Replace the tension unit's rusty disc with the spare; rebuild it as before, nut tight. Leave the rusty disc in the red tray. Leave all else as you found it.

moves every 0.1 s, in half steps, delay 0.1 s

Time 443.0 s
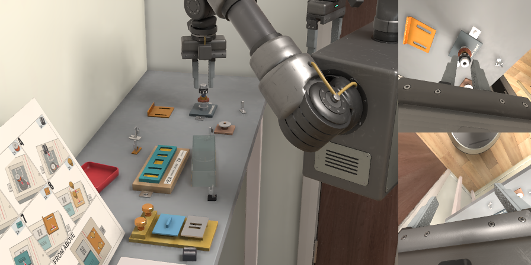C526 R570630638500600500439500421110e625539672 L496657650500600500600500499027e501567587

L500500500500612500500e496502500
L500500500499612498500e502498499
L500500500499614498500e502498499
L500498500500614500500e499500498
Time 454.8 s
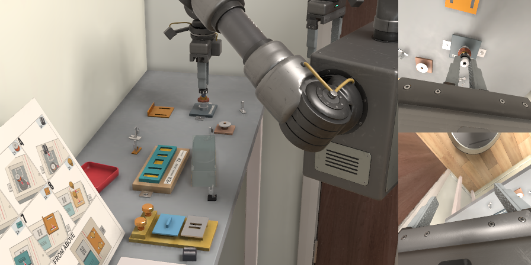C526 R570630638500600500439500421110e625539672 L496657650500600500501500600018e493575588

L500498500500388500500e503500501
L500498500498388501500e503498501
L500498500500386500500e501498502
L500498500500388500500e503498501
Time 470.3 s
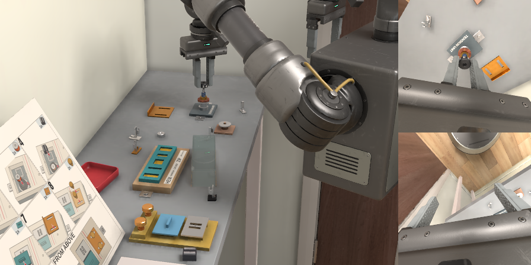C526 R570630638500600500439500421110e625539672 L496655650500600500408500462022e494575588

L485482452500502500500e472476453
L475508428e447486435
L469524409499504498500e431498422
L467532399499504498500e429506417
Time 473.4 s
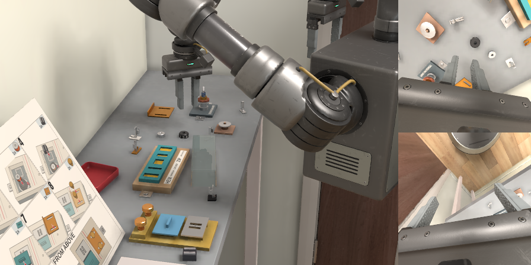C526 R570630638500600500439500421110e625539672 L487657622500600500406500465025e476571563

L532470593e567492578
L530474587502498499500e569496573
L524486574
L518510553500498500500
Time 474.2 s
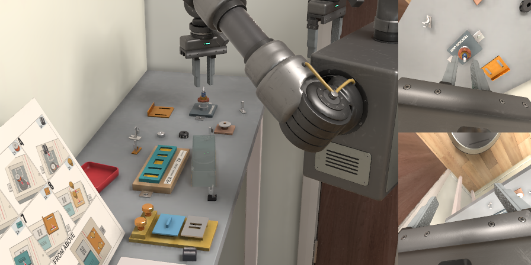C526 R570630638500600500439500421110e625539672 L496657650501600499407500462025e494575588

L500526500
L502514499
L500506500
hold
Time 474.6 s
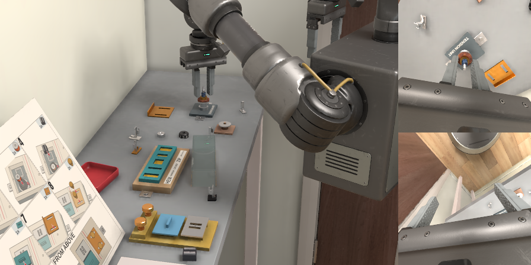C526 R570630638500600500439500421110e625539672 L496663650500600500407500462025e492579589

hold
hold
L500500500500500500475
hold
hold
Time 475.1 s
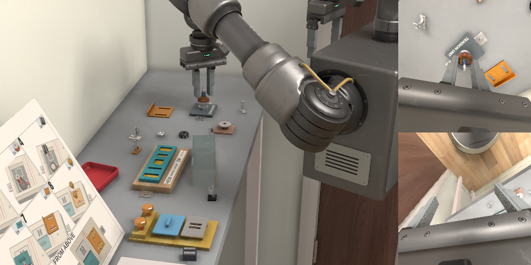C526 R570630638500600500439500421110e625539672 L496663650500600500407500462024e492579589

hold
hold
hold
L502492499
L502478499
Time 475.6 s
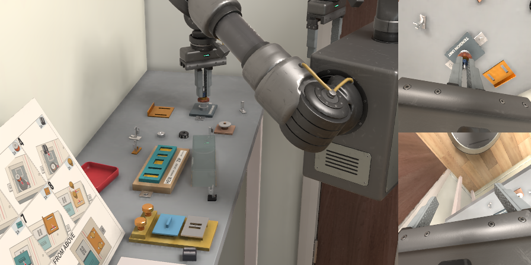C526 R570630638500600500439500421110e625539672 L496663650500600500407500462010e492579589

L500462500
L499448498
L494450492e513464484
L484460483
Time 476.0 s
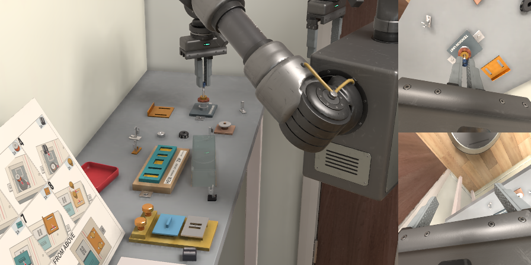C526 R570630638500600500439500421110e625539672 L496654650500600500407500462010e494573587

L468482465
L451512445500498500500
L439534430
L434542425
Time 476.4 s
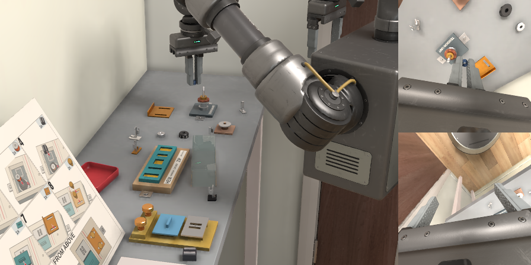C526 R570630638500600500439500421110e625539672 L489653641500600500408500461010e489571581

L439550430e441520440
L450562443e450528453
L466566460e461534473
L482560482
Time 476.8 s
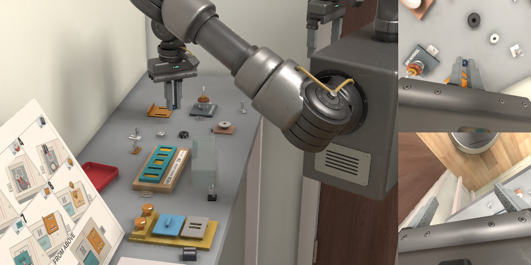C526 R570630638500600500439500421110e625539672 L477665628500600500408500461010e476576568

L496546495
L500530500
L500516500
hold
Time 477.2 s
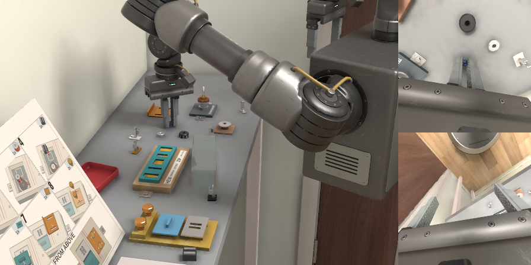C526 R570630638500600500439500421110e625539672 L475674626500600500408500461010e472582568

hold
hold
L502500499500500500512
hold
L500500500
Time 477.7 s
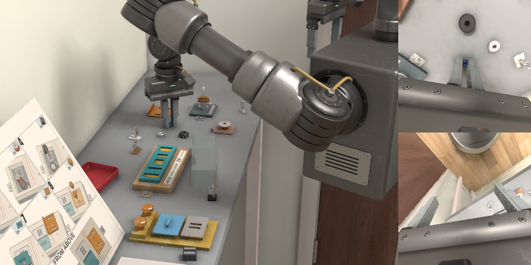C526 R570630638500600500439500421110e625539672 L475674626500600500408500461013e471583568

hold
L500498500
L500486500
L501468502500500500509
L507444506
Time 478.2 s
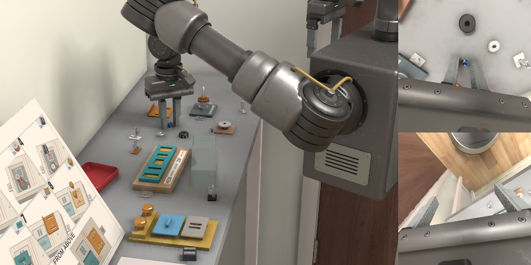C526 R570630638500600500439500421110e625539672 L475673626500600500408500461022e472582568

L515426515
L533428538e545456525
L553440560e559464549
L566452575e565478564
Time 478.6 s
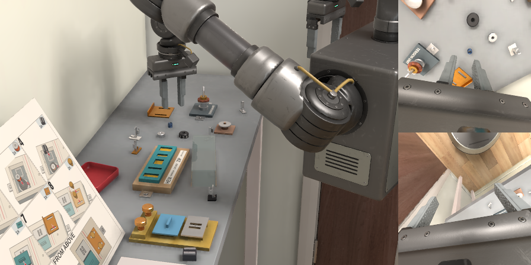C526 R570630638500600500439500421110e625539672 L479660630500600500408500461031e477574569

L568462576e568486565
L560474566
L547490552
L528522532
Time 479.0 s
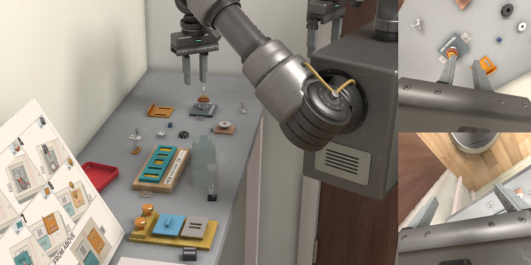C526 R570630639500600500439500421110e625539672 L492652645500600500408500461031e492571583

L514552518
L503560507
L501550502
L499536498
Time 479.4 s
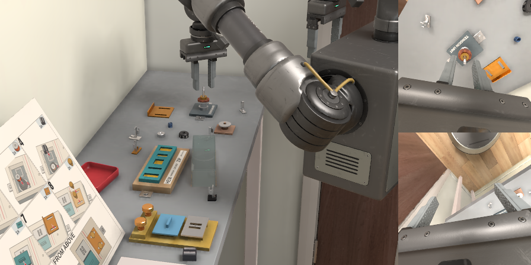C526 R570630638500600500439500421110e625539672 L496661650500600500408500461031e492578589

L501522497
L502510499
L500504500
hold
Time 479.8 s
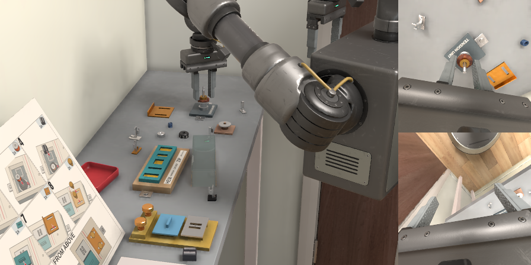C526 R570630638500600500439500421110e625539672 L497665650500600500408500461031e491580589

hold
L500498500500500500469
hold
hold
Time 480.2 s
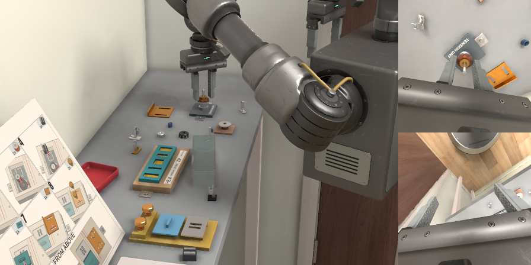C526 R570630638500600500439500421110e625539672 L496665650500600500408500461024e491580589

hold
L500498500
L500488500
L500472500
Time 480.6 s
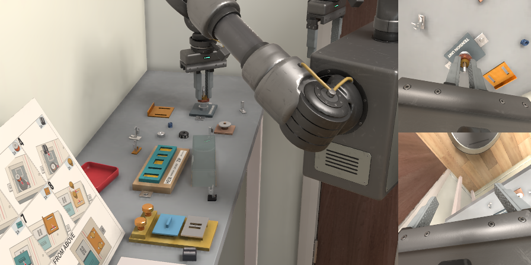C526 R570630638500600500439500421110e625539672 L496665650500600500408500461017e491580589

L502456499
L501448497e519464488
L499448492
L495456483500502500500
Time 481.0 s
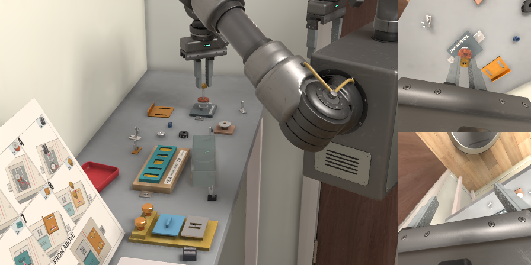C526 R570630638500600500439500421110e625539672 L496656650500600500408500461017e494575588

L488482462500504500500
L481512439500504500500
L476536421500504500500
L476548415500506500500e431514433
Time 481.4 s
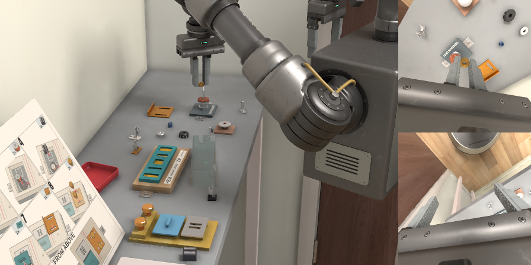C526 R570630638500600500439500421110e625539672 L493655638500600500407500464017e485572577

L479562424e441524446
L484572442500504500500e451534464
L491566469
L497552488
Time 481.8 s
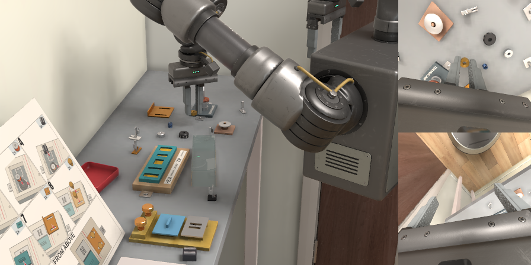C526 R570630638500600500439500421110e625539672 L490667626500600501406500467017e476576569

L499534498
L502522499
L500510500
hold
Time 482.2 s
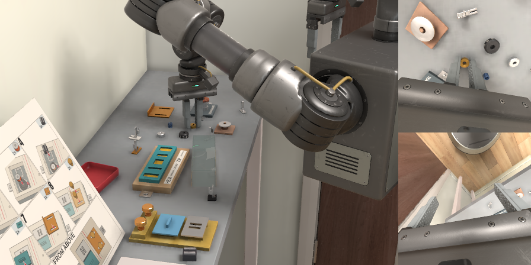C526 R570630638500600500439500421110e625539672 L489674625500600501406500467017e473582570

hold
hold
L500502500500500500512
hold
hold
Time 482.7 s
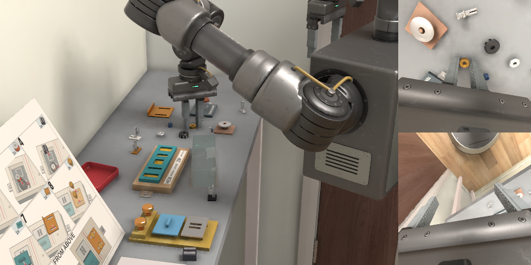C526 R570630638500600500439500421110e625539672 L489674625500600501406500467028e473582569

hold
L502492499
L500478500
L502458504500500500514
L502434510
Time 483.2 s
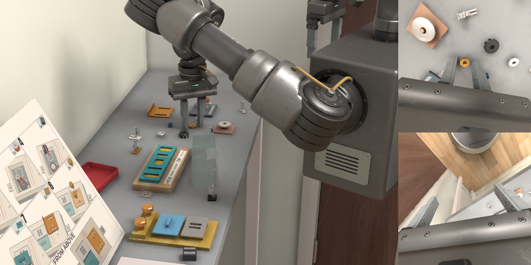C526 R570630638500600500439500421110e625539672 L489673625500600501406500467029e473581569

L510424528500498500500e539452510
L517430556498496501500
L521442576498494501500
L525452587500494500500
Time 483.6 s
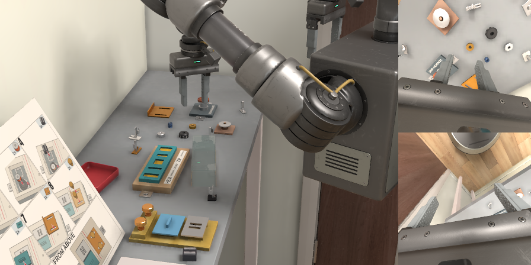C526 R570630638500600500439500421110e625539672 L491658631500600500406500466043e481572572

L522468580500496500500
L517488562500496500500
L510518539
L505552517
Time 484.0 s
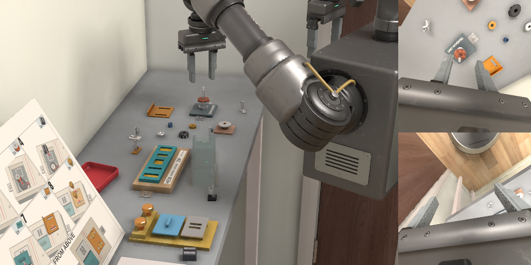C526 R570630638500600500439500421110e625539672 L496651648500600500407500462043e494572585

L500564506e483534511
L498556501e483528505
L500538500e488520503
L502526499
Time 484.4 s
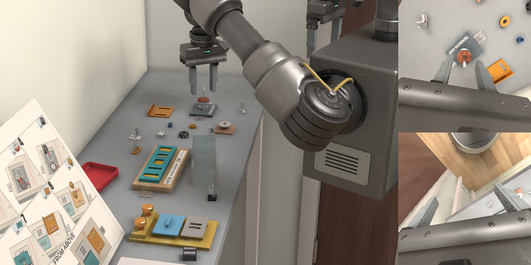C526 R570630638500600500439500421110e625539672 L496662650500600500408500462043e492578589

L500514500
L500506500
hold
hold
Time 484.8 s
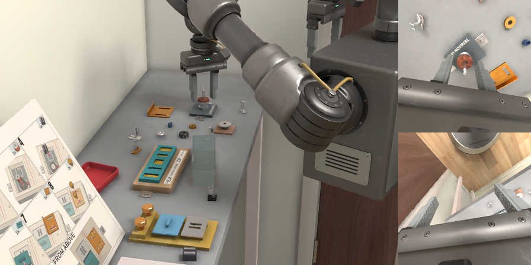C526 R570630638500600500439500421110e625539672 L496666650500600500408500462043e491580589

hold
L500500500500500500460
L500500500500500500460
L499500498500500500460
L499500498500500500469
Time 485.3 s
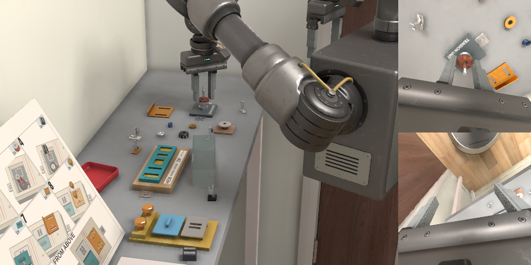C526 R570630638500600500439500421110e625539672 L496666650500600500408500462029e491580589

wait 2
L500496500
L500488500
L500476500
L500466500
